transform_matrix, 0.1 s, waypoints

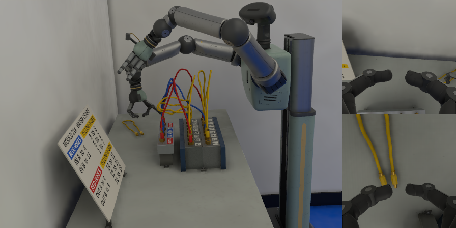R 667 -110 82, -8 8 -99, -96 -29 6, 17, tips 0 -18 129, 23 102 129, 0 17 131, -23 102 129. L 678 223 402, 70 -12 -70, -5 -99 12, 17, tips 0 18 129, 23 -102 129, 0 -17 131, -23 -102 130. Base. Camera 459 1930 726, 2 -95 -30, -100 -1 -5
right matrix: 0.285 -0.955 -0.082 0.667 -0.954 -0.291 0.076 -0.110 -0.096 0.057 -0.994 0.082; gripper: 0.017; thumb: 0.000 -0.018 0.129; index: 0.023 0.102 0.129; middle: 0.000 0.017 0.131; ring: -0.023 0.102 0.129
left matrix: 0.713 -0.052 0.699 0.678 0.047 -0.992 -0.121 0.223 0.700 0.119 -0.704 0.402; gripper: 0.017; thumb: 0.000 0.018 0.129; index: 0.023 -0.102 0.129; middle: 0.000 -0.017 0.131; ring: -0.023 -0.102 0.130
base: 0.000 0.000 0.000

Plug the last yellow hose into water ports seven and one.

right matrix: 0.285 -0.955 -0.078 0.668 -0.954 -0.291 0.076 -0.110 -0.096 0.053 -0.994 0.076; index: 0.023 0.103 0.129; middle: 0.000 0.016 0.130
left matrix: 0.713 -0.052 0.699 0.678 0.046 -0.992 -0.121 0.223 0.700 0.118 -0.704 0.402; index: 0.023 -0.103 0.129; middle: 0.000 -0.016 0.131; ring: -0.023 -0.103 0.129
base: 0.001 0.000 0.000
